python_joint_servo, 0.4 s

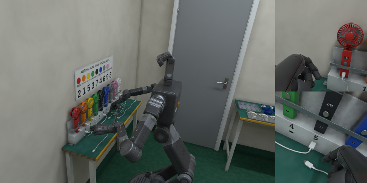R joints 49 50 -66 91 53 -46 47, 519 -225 61, -8 27 -96, 100 3 -8, 62, tips 16 -6 125, 15 98 126, 7 43 74, -10 41 66, -22 39 59. L joints 10 59 -45 129 -25 -64 129, 442 250 161, 67 -33 -67, -67 -66 -34, 12, tips 18 -28 107, 17 -66 108, 6 -44 74, -10 -40 66, -22 -39 60. Torso joints 352. Base. Camera -256 1358 1023, 30 -87 -38, -93 -36 7
right.servo_j([0.851, 0.877, -1.161, 1.592, 0.927, -0.807, 0.819])
right.gripper.move(0.062)
right.move_thumb(0.016, -0.006, 0.125)
right.move_index(0.015, 0.098, 0.126)
right.move_middle(0.007, 0.043, 0.074)
right.move_ring(-0.010, 0.041, 0.066)
right.move_little(-0.022, 0.039, 0.059)
left.servo_j([0.170, 1.029, -0.790, 2.253, -0.437, -1.118, 2.248])
left.gripper.move(0.012)
left.move_thumb(0.018, -0.028, 0.107)
left.move_index(0.017, -0.066, 0.108)
left.move_middle(0.006, -0.044, 0.074)
left.move_ring(-0.010, -0.040, 0.066)
left.move_little(-0.022, -0.039, 0.060)
torso.move(0.352)
base.move(0.000, 0.000, 0.000)

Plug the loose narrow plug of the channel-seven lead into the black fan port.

right.servo_j([0.851, 0.863, -1.163, 1.578, 0.920, -0.803, 0.815])
right.gripper.move(0.063)
right.move_thumb(0.015, -0.007, 0.124)
right.move_index(0.015, 0.101, 0.125)
right.move_little(-0.021, 0.039, 0.059)
left.move_thumb(0.018, -0.027, 0.107)
left.move_little(-0.021, -0.039, 0.059)
